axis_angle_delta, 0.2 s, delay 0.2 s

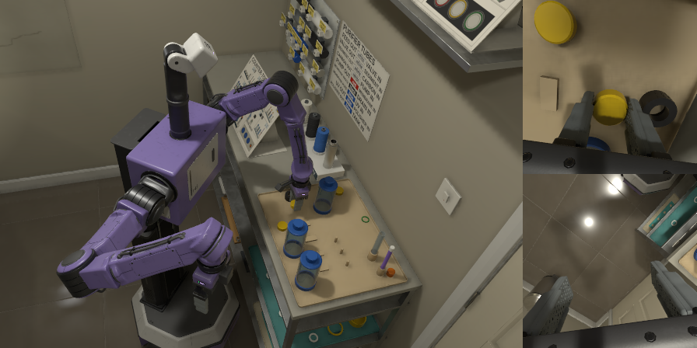R 381 -410 399, 0 0 -100, 0 100 0, 94. L 400 245 45, 0 0 -100, -64 77 0, 39. Base. Camera 644 -883 1366, -23 66 -72, 91 40 7

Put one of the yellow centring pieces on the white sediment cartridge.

right position: -0.1 0.1 0.1; rotation: -0.67 -0.73 -0.08 0.1
left position: -2.9 11.1 6.0; rotation: -0.07 1.00 0.06 0.2; gripper: 2.9
base: 0.0 0.0 0.0
